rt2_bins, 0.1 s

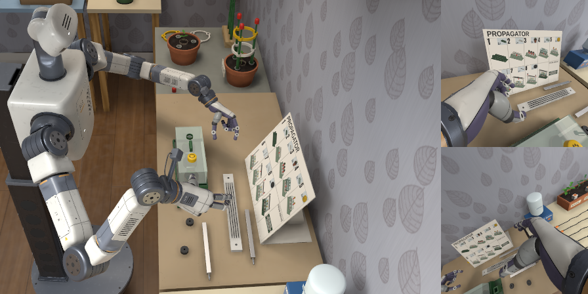R 543 -328 1243, 29 77 -57, 86 -47 -19, 96, tips 15 -12 123, 24 105 124, 6 106 125, -10 40 66, -21 39 60. L 599 175 959, 3 -68 -73, -100 -4 -1, 43, tips 15 -7 125, 15 -87 125, 6 -44 74, -10 -41 66, -21 -39 60. Camera 522 -1214 2295, 3 71 -71, 100 2 7

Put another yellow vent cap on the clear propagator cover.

0 128 128 128 128 128 128 0 128 128 128 128 128 128 128 128 128 128 128 128 128 128 128 145 140 121 130 129 146 141 128 128 128 128 128 128 128 128 128 128 128 128 128 128 128
